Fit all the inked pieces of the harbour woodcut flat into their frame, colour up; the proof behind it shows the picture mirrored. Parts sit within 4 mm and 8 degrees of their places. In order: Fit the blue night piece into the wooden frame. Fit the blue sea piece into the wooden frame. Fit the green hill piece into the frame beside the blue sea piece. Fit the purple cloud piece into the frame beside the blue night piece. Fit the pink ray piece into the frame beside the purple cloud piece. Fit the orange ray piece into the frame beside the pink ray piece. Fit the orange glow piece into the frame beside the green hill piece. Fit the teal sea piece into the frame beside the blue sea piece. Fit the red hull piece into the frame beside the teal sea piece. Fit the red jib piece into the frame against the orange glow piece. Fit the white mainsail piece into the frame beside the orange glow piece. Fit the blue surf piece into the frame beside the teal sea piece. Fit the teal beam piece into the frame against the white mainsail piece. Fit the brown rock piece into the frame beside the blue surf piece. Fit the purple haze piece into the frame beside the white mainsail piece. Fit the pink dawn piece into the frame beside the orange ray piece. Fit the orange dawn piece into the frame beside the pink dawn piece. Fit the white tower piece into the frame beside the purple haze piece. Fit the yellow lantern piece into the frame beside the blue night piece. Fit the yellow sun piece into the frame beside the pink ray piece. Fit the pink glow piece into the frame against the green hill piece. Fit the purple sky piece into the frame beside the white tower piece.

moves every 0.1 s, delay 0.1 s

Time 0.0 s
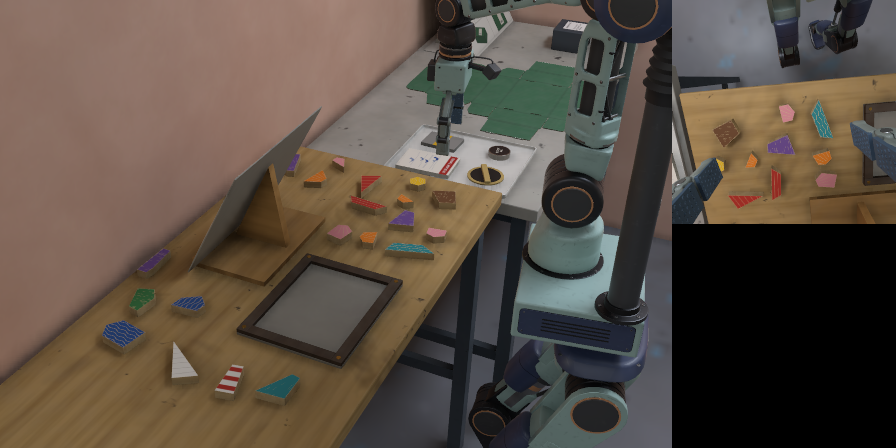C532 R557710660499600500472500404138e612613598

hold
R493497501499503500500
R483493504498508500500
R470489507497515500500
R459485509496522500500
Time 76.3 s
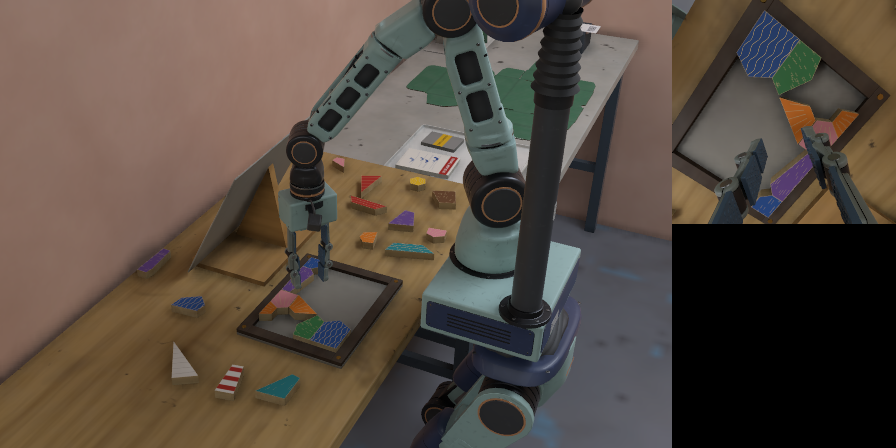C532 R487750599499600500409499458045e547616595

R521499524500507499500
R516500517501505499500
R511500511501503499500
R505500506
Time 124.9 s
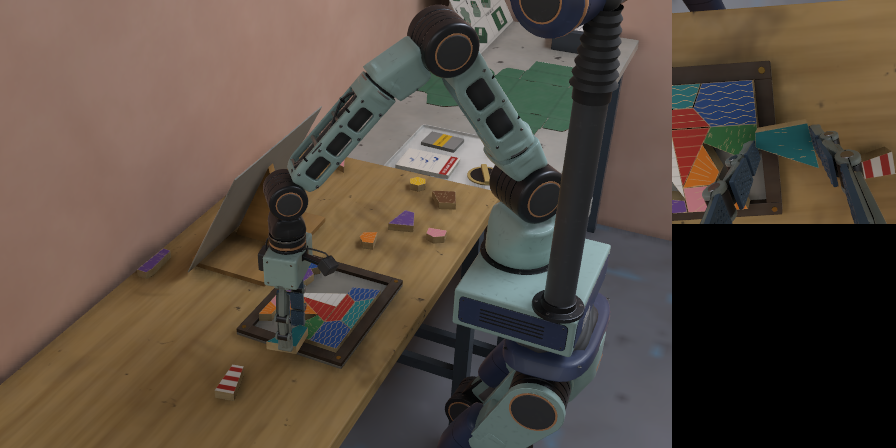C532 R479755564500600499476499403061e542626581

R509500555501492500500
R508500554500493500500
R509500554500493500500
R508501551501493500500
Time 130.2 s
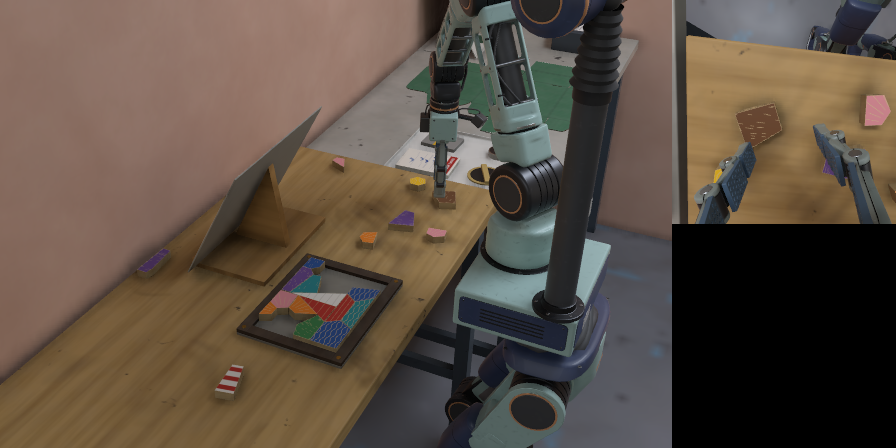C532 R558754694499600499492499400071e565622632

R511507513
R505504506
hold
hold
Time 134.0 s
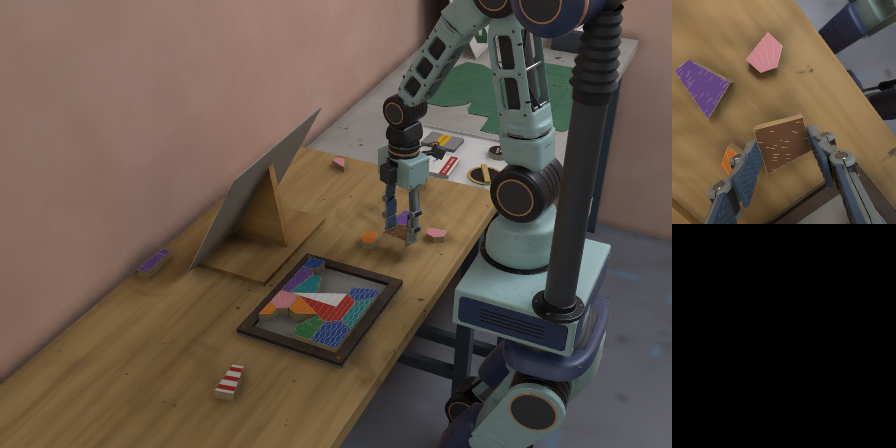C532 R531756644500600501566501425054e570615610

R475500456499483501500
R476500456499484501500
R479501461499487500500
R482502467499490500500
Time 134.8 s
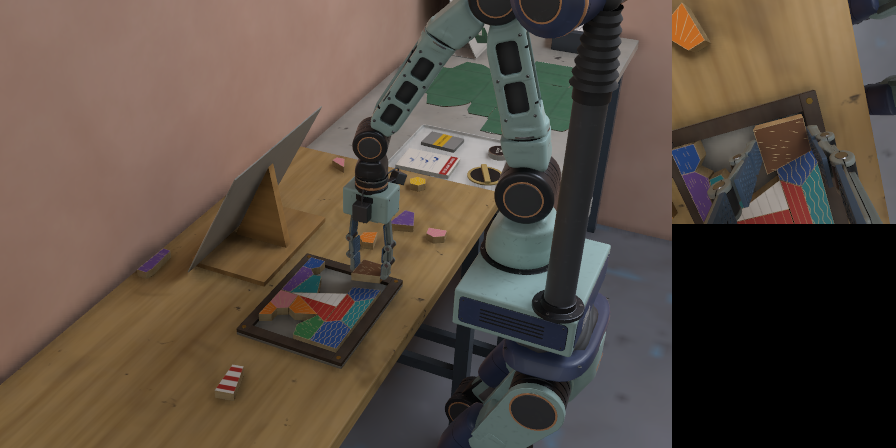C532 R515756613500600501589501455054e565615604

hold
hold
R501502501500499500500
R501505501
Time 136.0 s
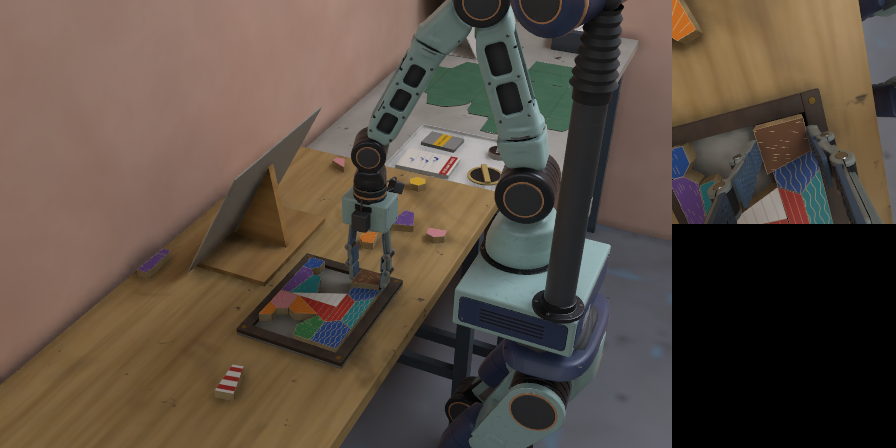C532 R515762613500600500590500456054e560617606

R504504499
hold
hold
R501500501500500499526
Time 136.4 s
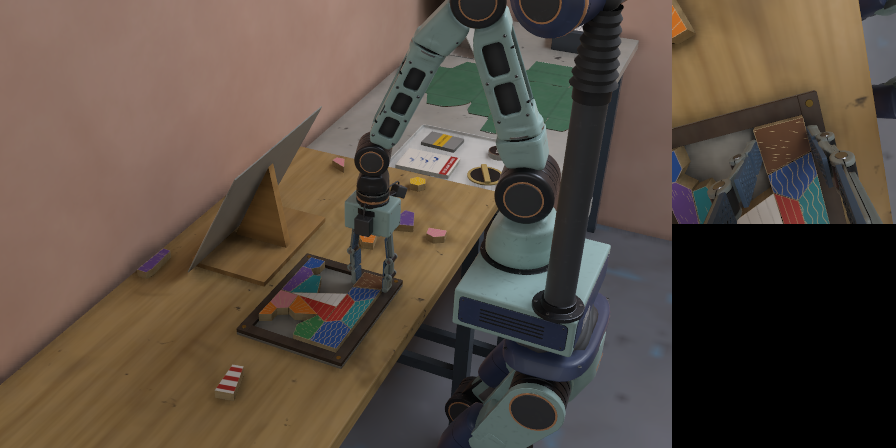C532 R516763612500600500590501456054e559617606

hold
hold
R499500500
hold
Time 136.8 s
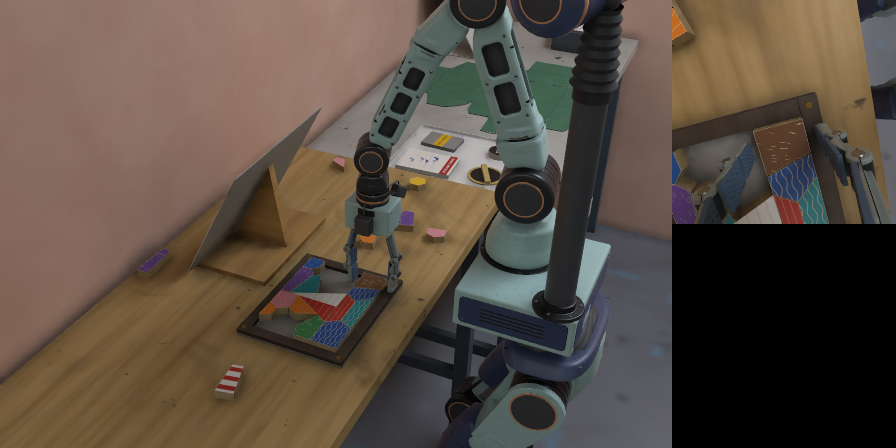C532 R517763613500600500590500456080e558617606

hold
R500498500
R501490502500502500500
R502481506500505500500
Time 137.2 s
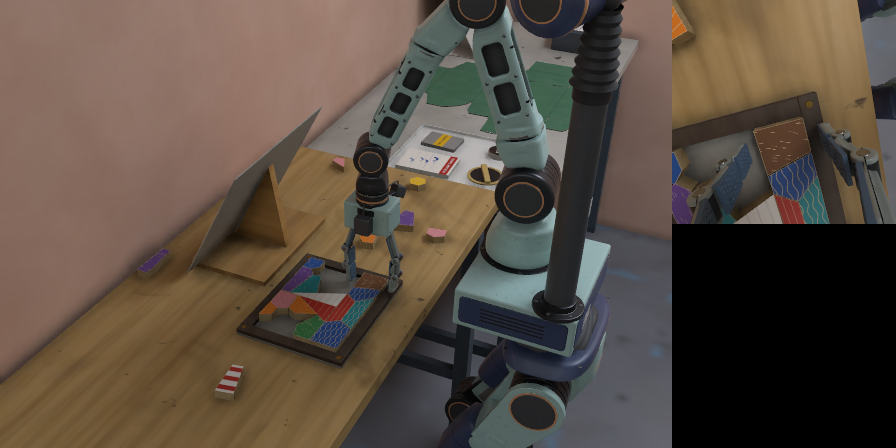C532 R516763612500600500590500456080e559617606

R507478520500513500500
R512482536500520500500
R515488547500526500500
R517494552500530500500
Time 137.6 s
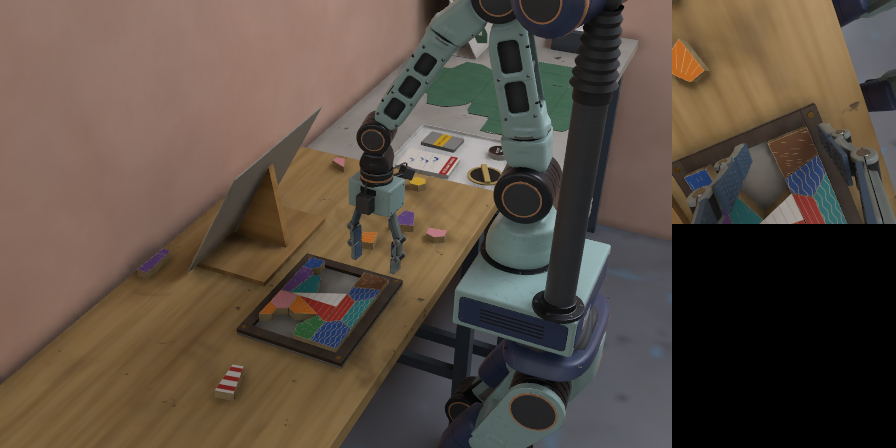C532 R519755621500600500580500440080e568614605

R517498553500532500500
R517500551501532499500
R517500551501532499500
R517501551501532499500e488505515
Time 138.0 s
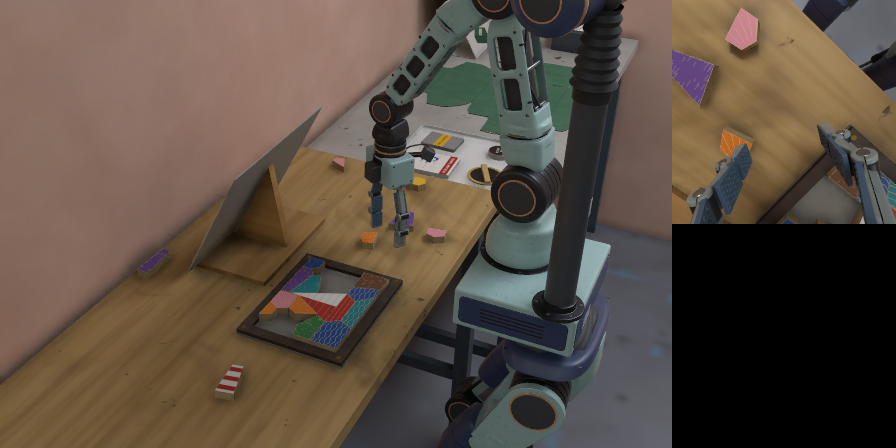C532 R526753644500600499544499410080e569615610

R517502550501530499500
R515502547502526499500
R513503540501521499500
R511505533501516500500
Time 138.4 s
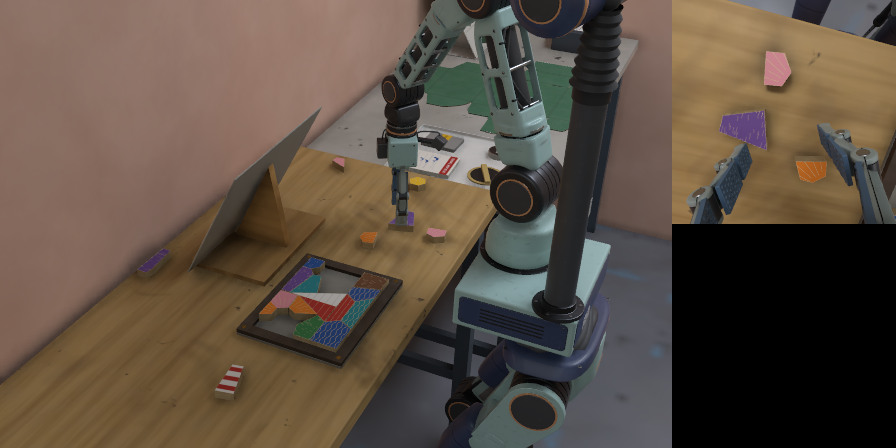C532 R533753666500600499501499400080e564618618

R507506522501511500500
R505506513501507500500
R502504507
hold
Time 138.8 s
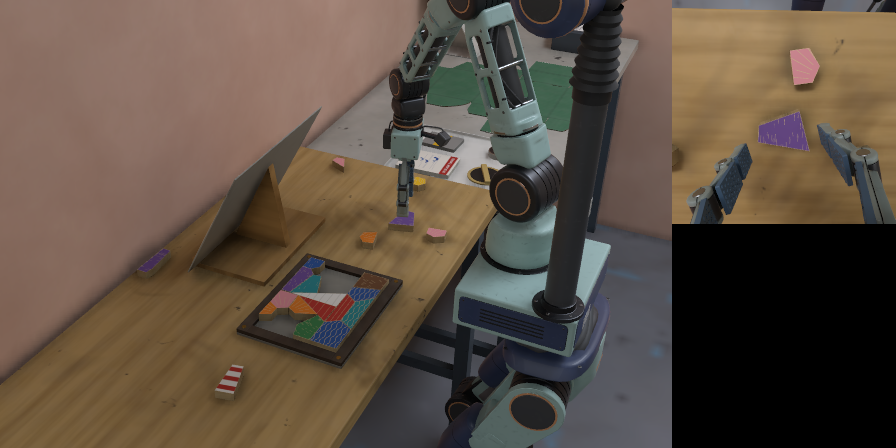C532 R536756676500600499482499402080e561620625

hold
hold
R500506500
R499512500
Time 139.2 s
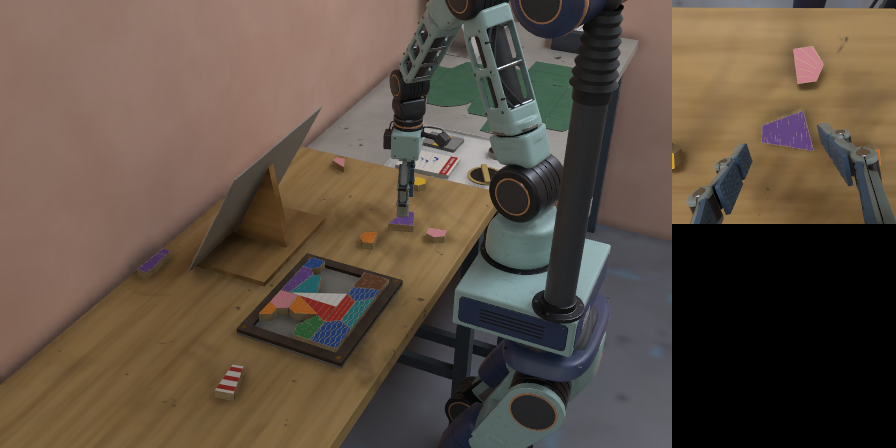C532 R536756677500600500481500402080e560620625

R499515500
R500514500
R500512500
R500510500
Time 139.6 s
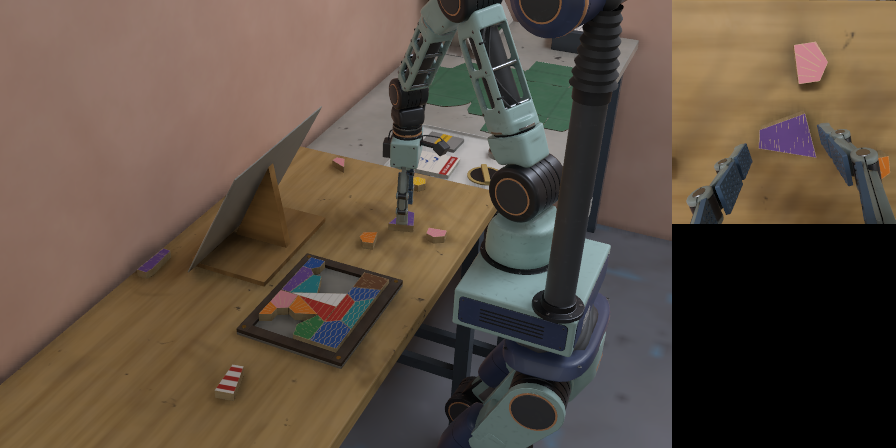C532 R536762677500600500482500402080e557623628

hold
R500501500
hold
hold
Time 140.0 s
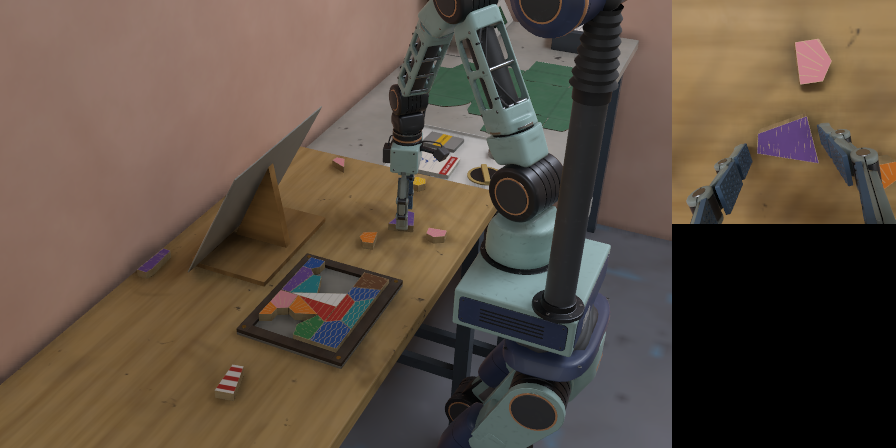C532 R536765677500600500482500402080e556624630

R500500500500500500478
hold
hold
hold
hold
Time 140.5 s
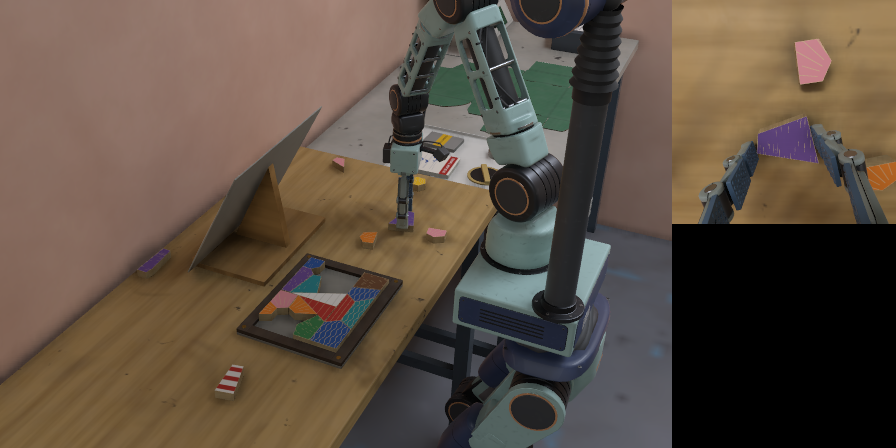C532 R536765677500600500482500402064e556624630

hold
R499494499500501500494
R498483496500503500500
R491477485500510500500
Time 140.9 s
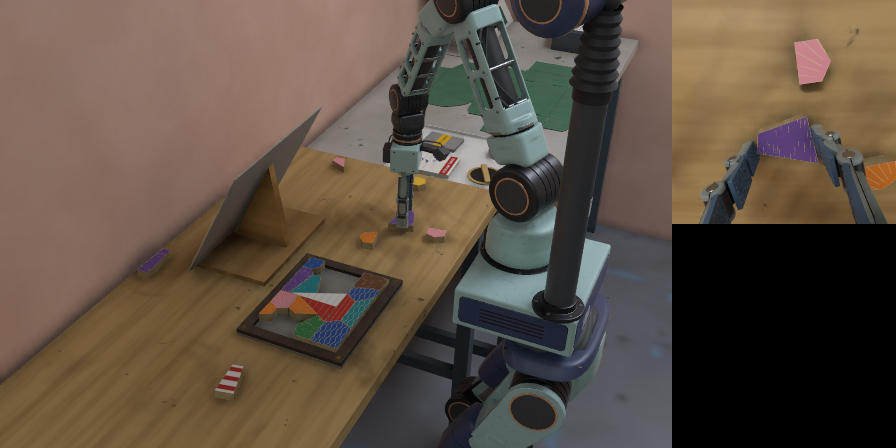C532 R536764677500600500481500402063e556623629

R481480467500519500500
R473488454500527499500
R470494448500532499500
R469498447499535500500
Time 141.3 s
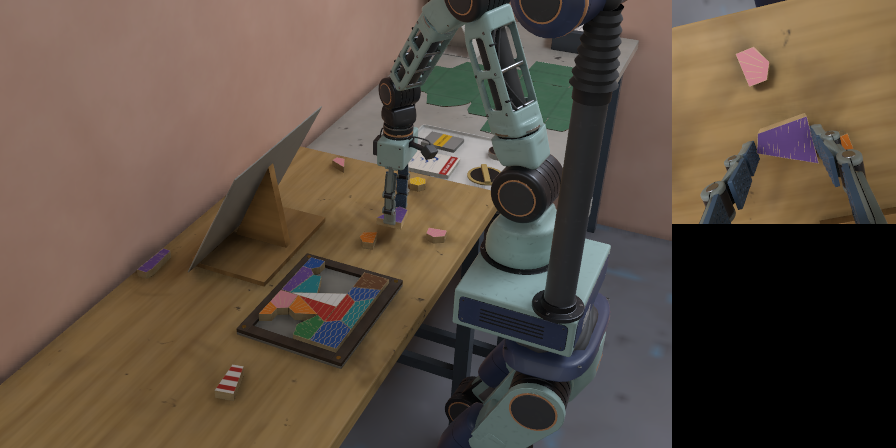C532 R529756664500600500456500410063e560619617

R471499449499536501500
R471500450499536501500
R470500449499536501500
R470500449500536501500
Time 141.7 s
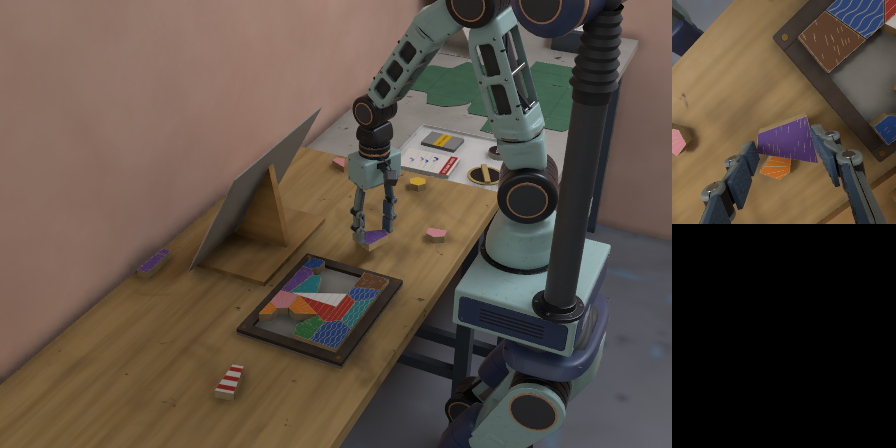C532 R516755641500600500416500445063e559617606

R471500450500534501500
R472501452499530501500
R476501460499523501500
R482501469499517501500
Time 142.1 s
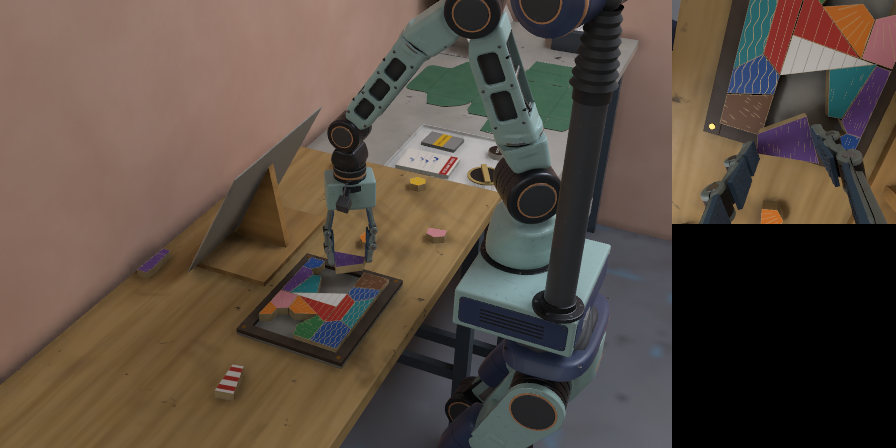C532 R504755619500600501400500492063e555618597

R487502479499511501500
R493502489499507501500
R497501496
R499500499500500500500
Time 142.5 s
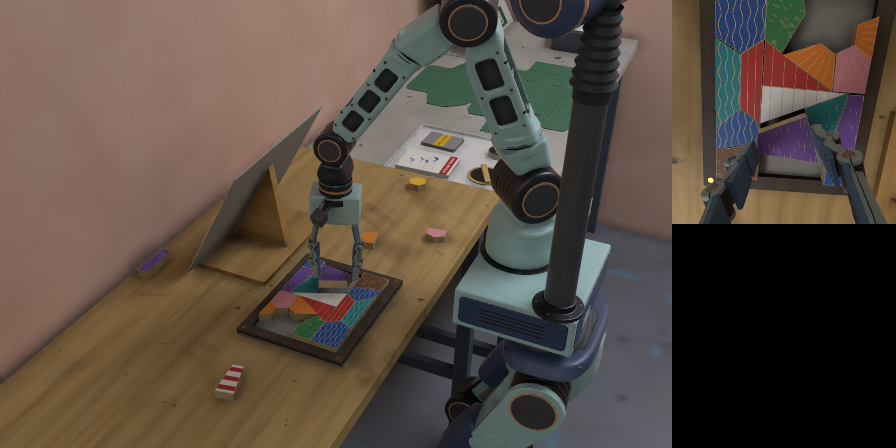C532 R498756609499600500401499512063e553619592

R500500500
hold
R500501501
R500504501499500500500
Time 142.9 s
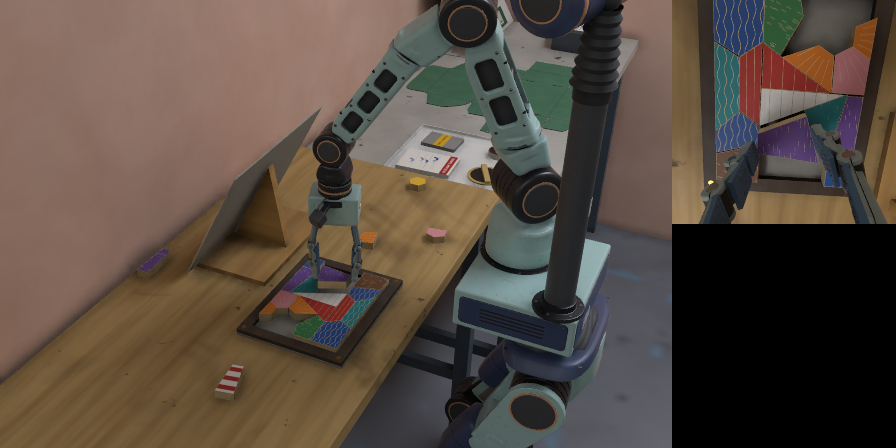C532 R498756608499600500401499512063e553619592

R500507500
R501509500
R500509500
R500509500500500501500
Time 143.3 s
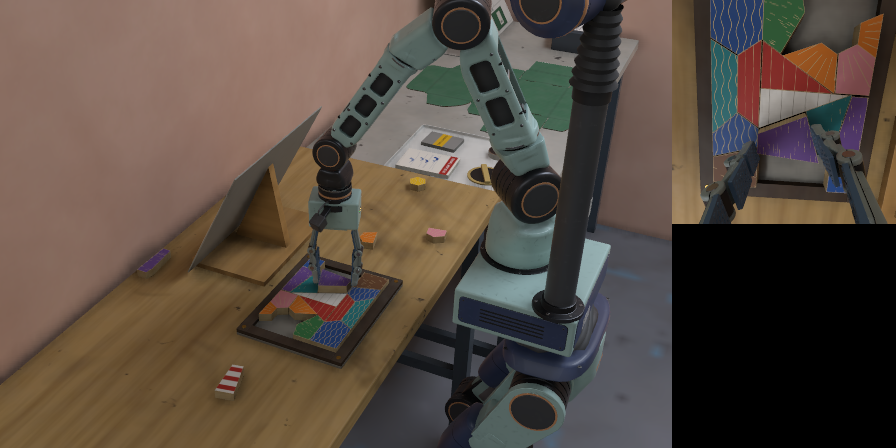C532 R498759608499600499401499512063e550620593

R500507500
R501504499
hold
R500501499
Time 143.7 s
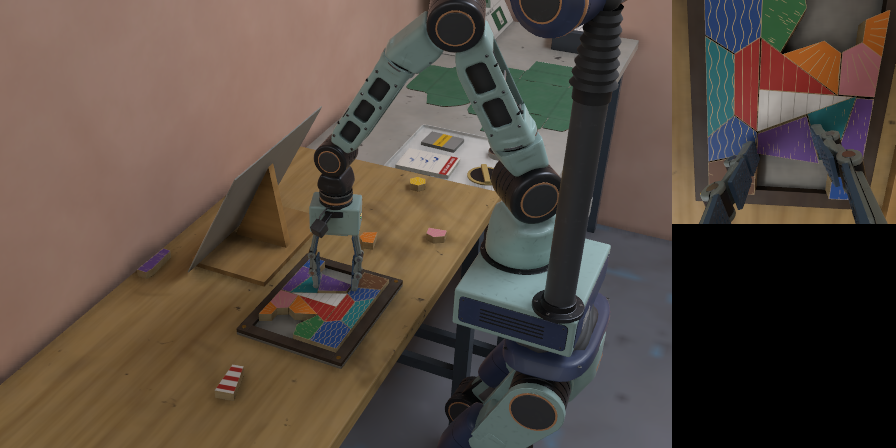C532 R498762608498600499401498512063e548621593

hold
hold
R500501500500500500510
R500501500500500500506
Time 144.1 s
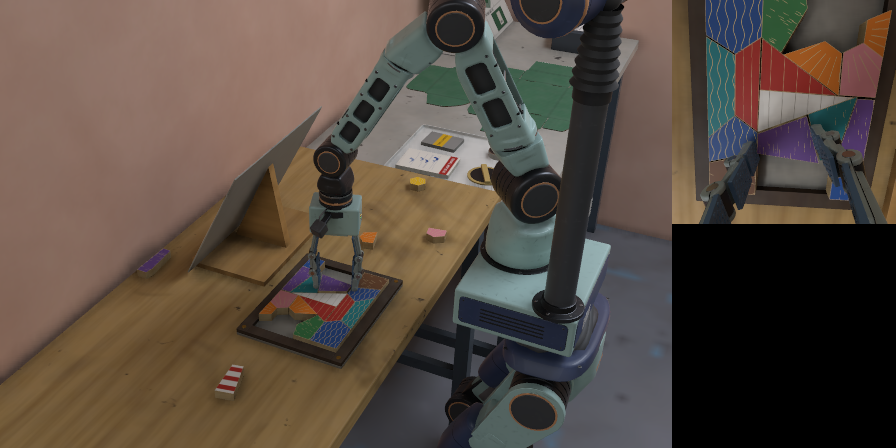C532 R498762608499600499401499512063e548621592

hold
hold
hold
hold
R502490501
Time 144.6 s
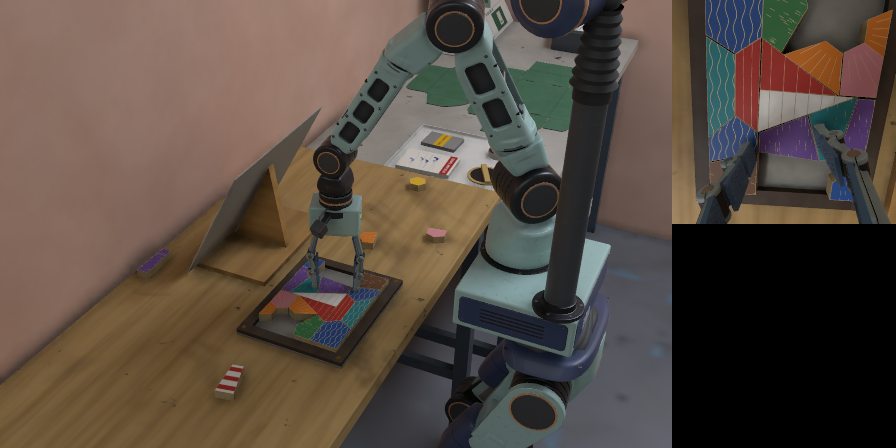C532 R498762608499600500401499512069e547621592

R505480505500501500500
R516479516500502500500
R528484526500503500500
R534490532500503500500
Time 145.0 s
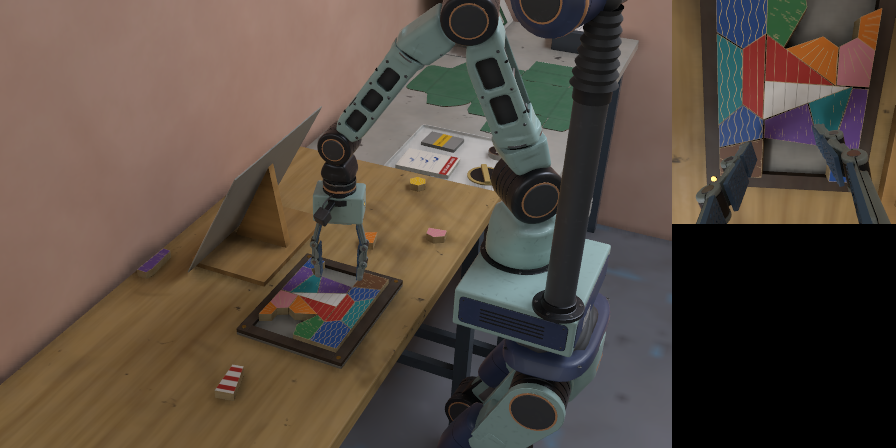C532 R502756611499600500401499513069e555618594

R536495534500503499500
R537498535500504499500
R537500535500504499500
R537500535501504499500
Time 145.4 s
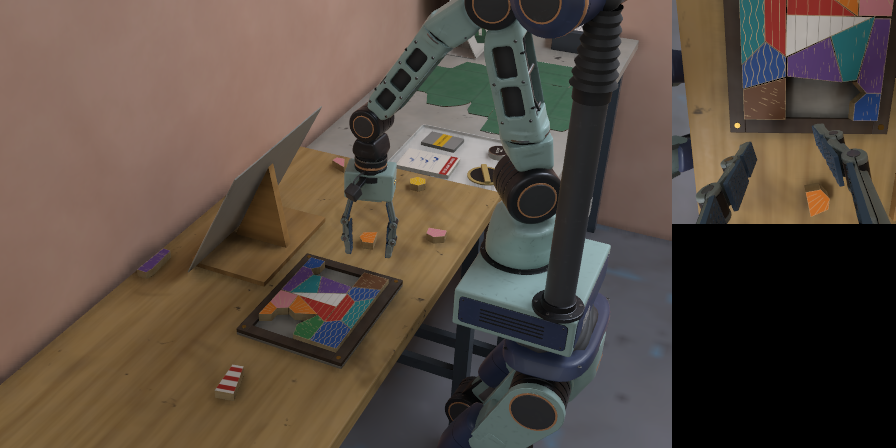C532 R517753626498600499402499518069e566615600

R536500535501504499500
R537500536501504499500
R537501535501504499500
R536501535501504498500
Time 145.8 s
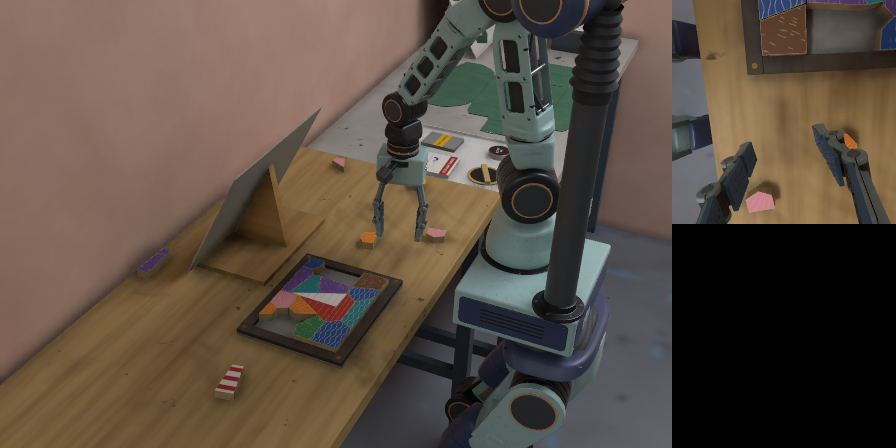C532 R533753642499600499403499524069e572614604

R535502534501504498500
R530503530501503499500
R525504525501502499500
R517506517
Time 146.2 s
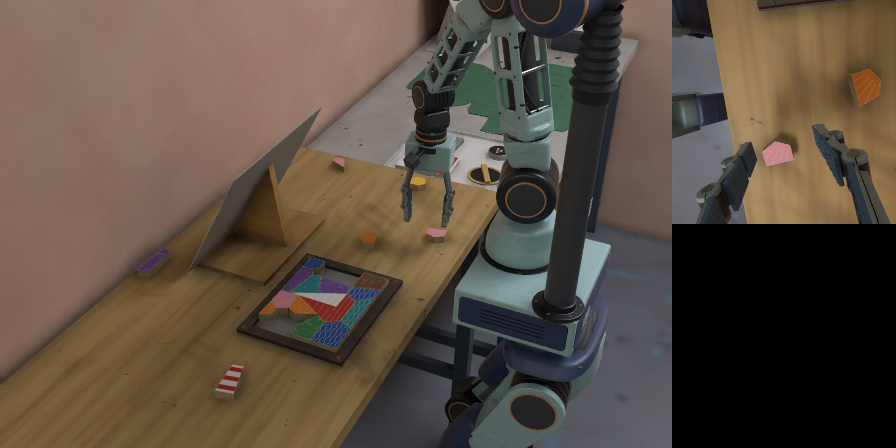C532 R548753656499600499404499530069e572614608

R511507510501501499500e486504506
R505505505
hold
hold
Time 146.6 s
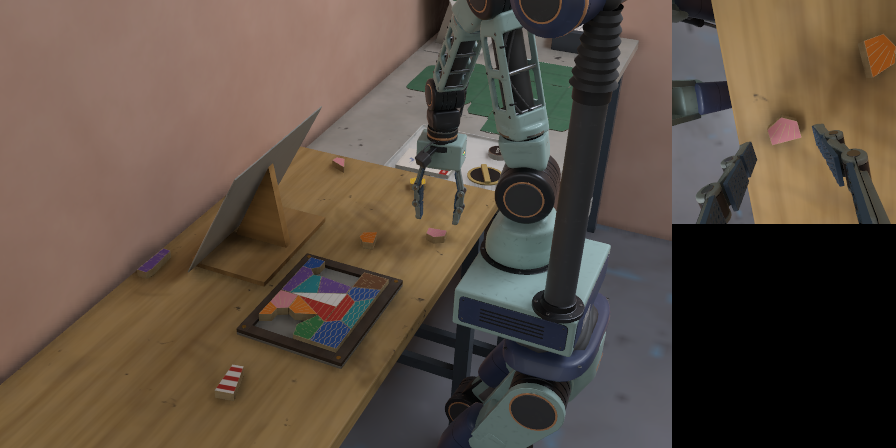C532 R553756661500600500405500531069e567615611

hold
R500500500
R500501500500500500487
R500507501
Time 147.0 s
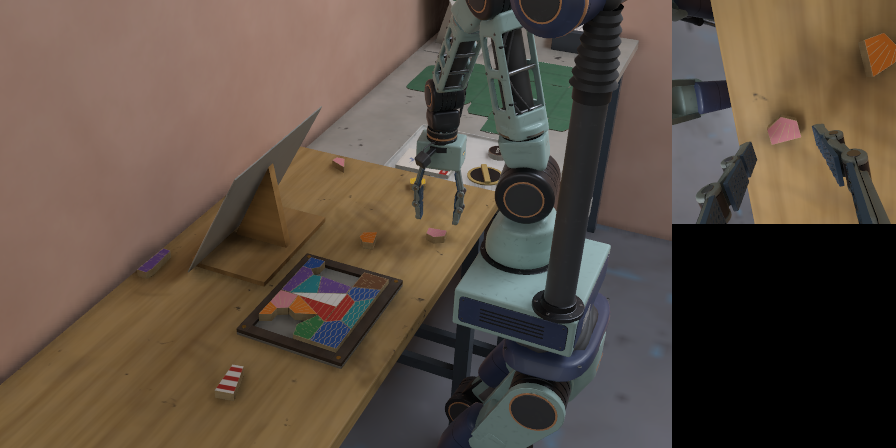C532 R553756662500600500405500531069e567615611

R500514502
R501516501
R501516500
R501514500
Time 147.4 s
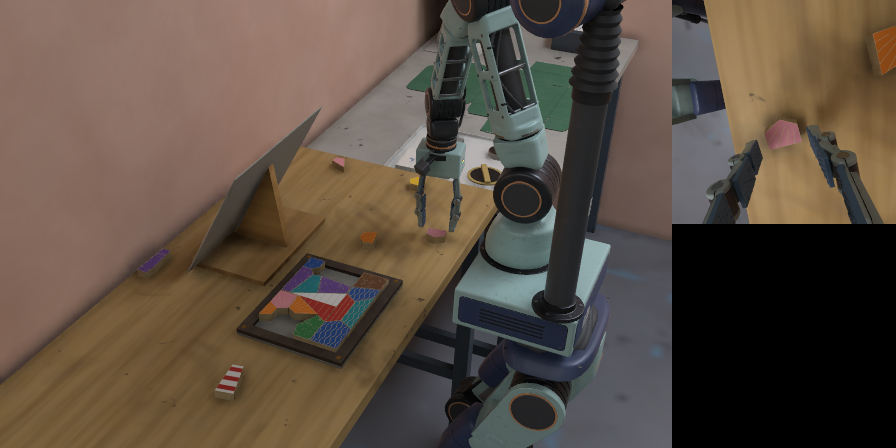C532 R553761662500600500405500531056e561618615

R500511500
R500505500
R500501500
hold
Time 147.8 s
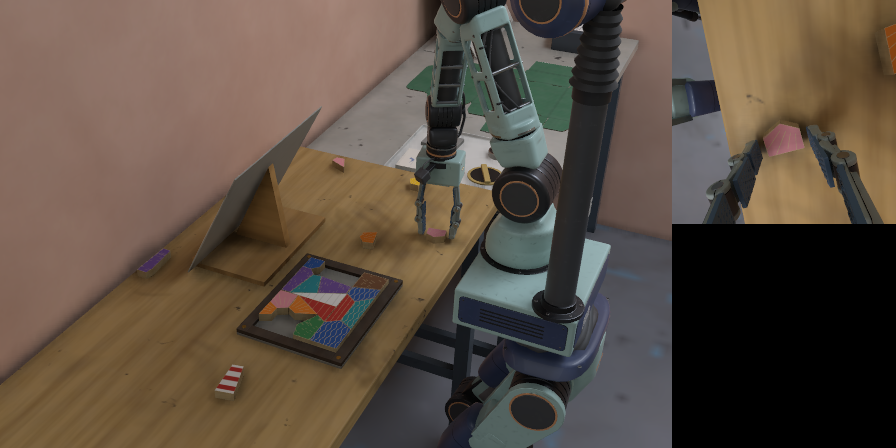C532 R554765662500600500405500531056e558620619

hold
hold
R500500500500500500479
hold
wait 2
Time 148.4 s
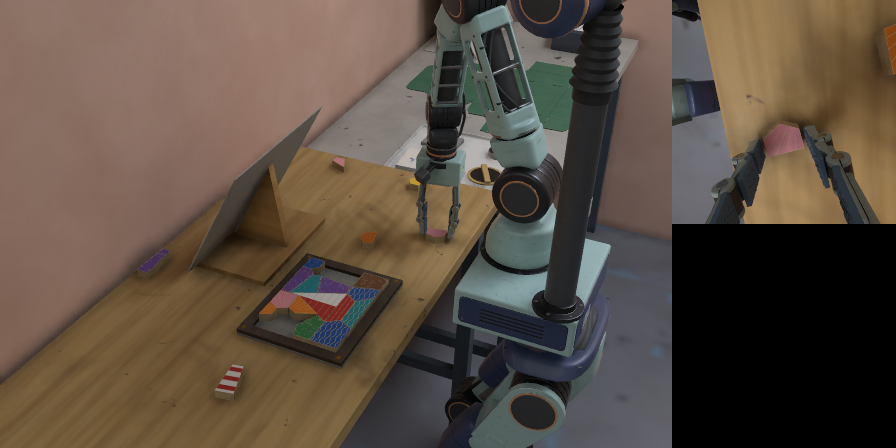C532 R553765662500600500405500531044e558619619

hold
hold
R500498500500499500494
R498488498500497500500
R493478494500492500500
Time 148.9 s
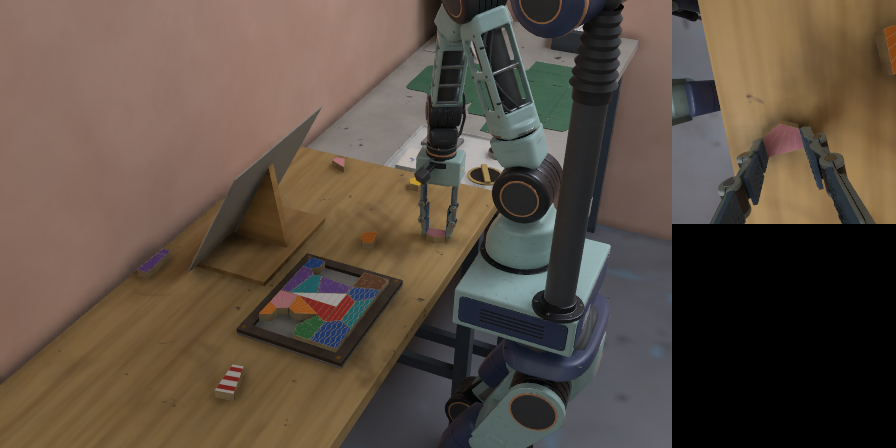C532 R553765662500600500405500530040e558619618

R480478483500482500500
R466483472500472500500
R461491465500467499500
R460496464499465500500
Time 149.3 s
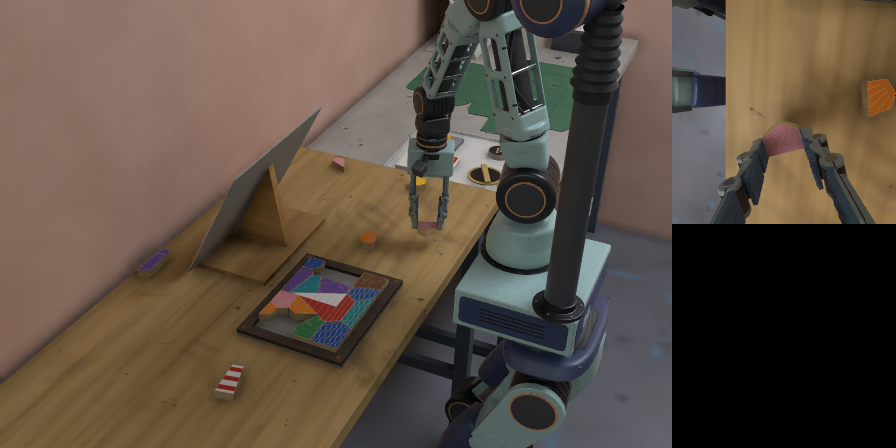C532 R545756655500600501400500505040e567615609

R462499466498465500500
R464500468499465501500
R464500468499465501500
R466500469499465501500
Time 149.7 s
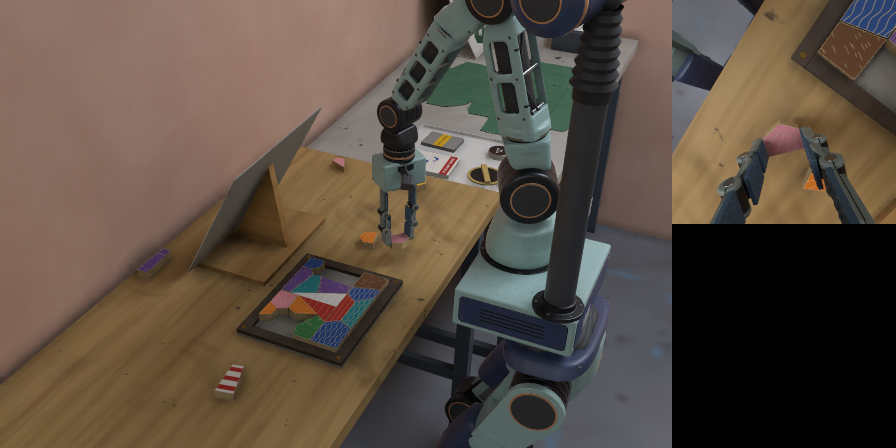C532 R529755640501600501412501453040e566615604

R466500470499465500500
R466500470499464500500
R467501471499464501500
R467501471498464501500
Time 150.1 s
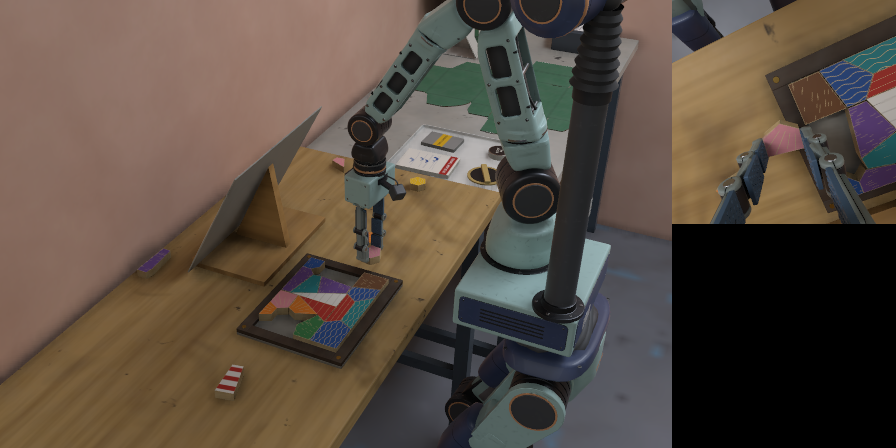C532 R514755626501600501449502414040e561616601

R467500471499465500500
R466500470499465500500
R467500470499466501500
R465500470499465501500
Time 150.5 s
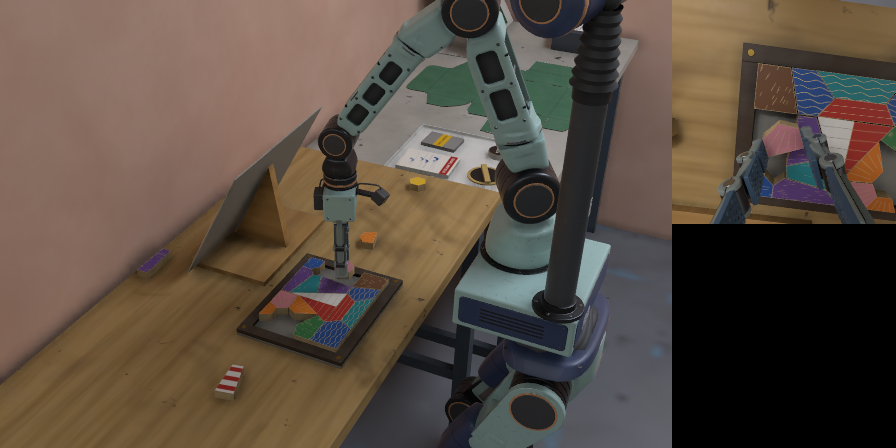C532 R500755613501600501501501400040e554618599

R464500468499464500500e479509492
R463501467499464500500
R462501466499465501500
R462501467499467501500
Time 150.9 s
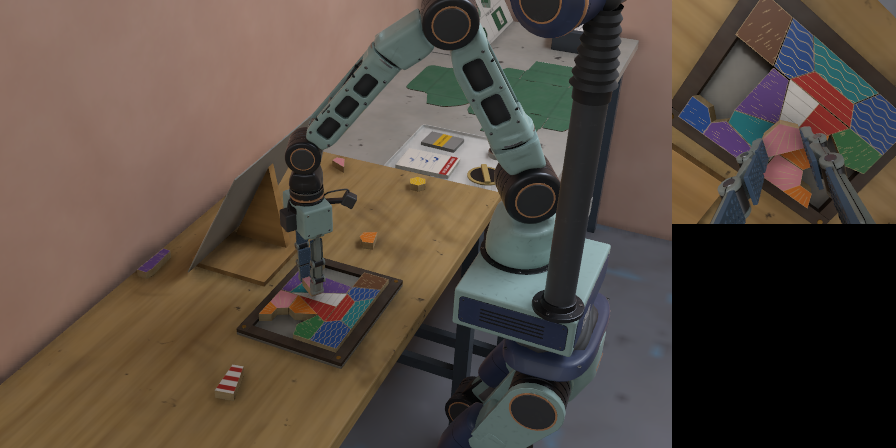C532 R482755597501600500558500419040e542624596

R464501469499471501500
R470502473500476501500
R478502480500483501500
R484502486499489501500
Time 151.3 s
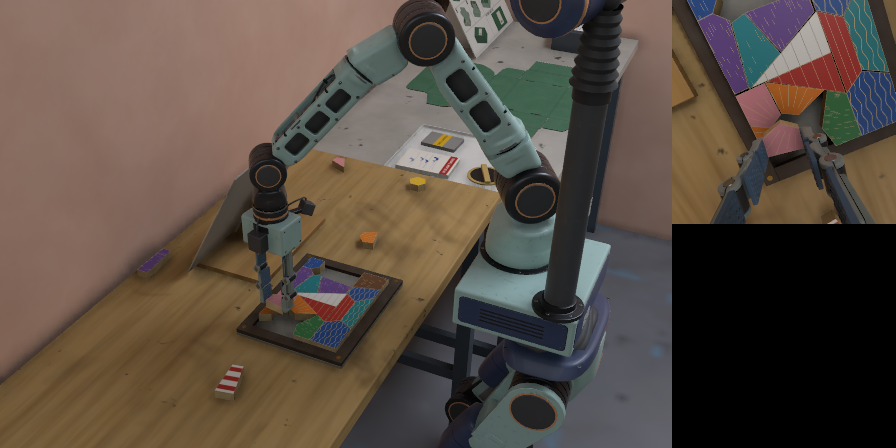C532 R469756585501600500585500447040e534629594

R492501493
R498501499500499501500
hold
R500500501500500500500
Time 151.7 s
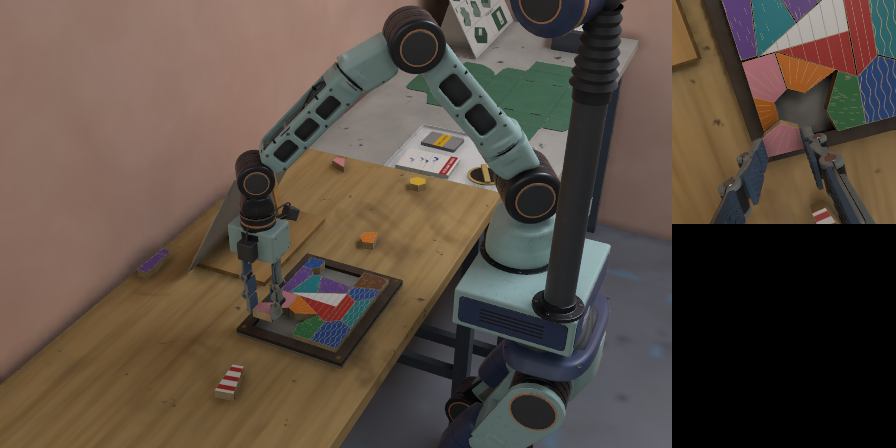C532 R465756581500600500590500455040e531631593

hold
R500500500
R501502498
R500504497501499500500
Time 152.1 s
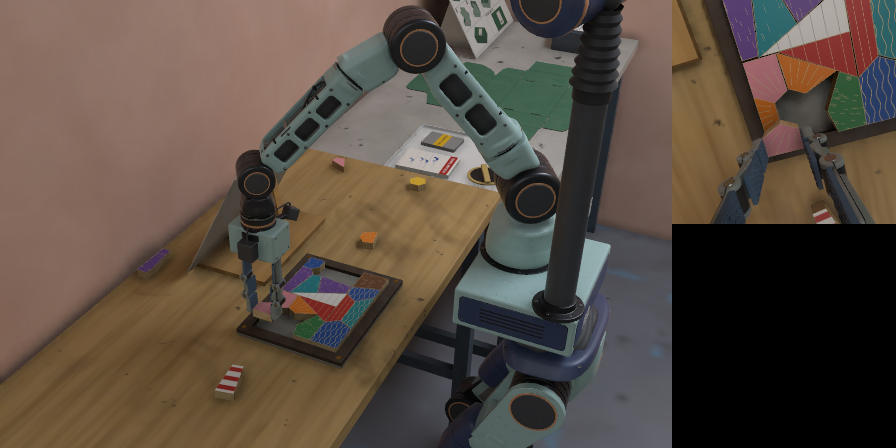C532 R465756581500600500590500455040e531631593

R500508498
R500510500
R500510500
R499508500
